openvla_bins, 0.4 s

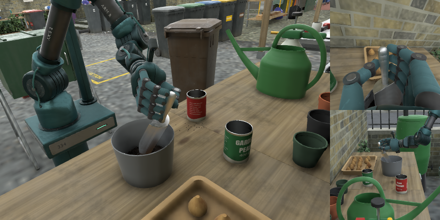R 2 -15 504, 43 58 -69, -88 8 -47, 14, tips 0 -19 144, 35 12 147, 12 14 146, -12 13 147, -35 11 146. Camera 1278, -7 -87 -48

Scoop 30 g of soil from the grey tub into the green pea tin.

125 155 146 137 122 140 0 128 128 128 128 128 128 128 128 128 128 128 128 128 128 128
